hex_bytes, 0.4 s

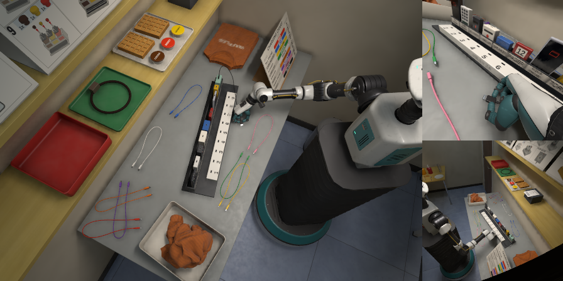R 199 1350 801, 6 93 -36, -99 0 -17, 5, tips 18 33 106, 18 59 108, 6 45 63, -10 42 56, -22 42 51. Base. Camera 1352, 2 89 45, 100 -2 0

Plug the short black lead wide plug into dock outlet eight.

8427FF75F800800800FFF800800800800800800800800800800800800800800800800800800
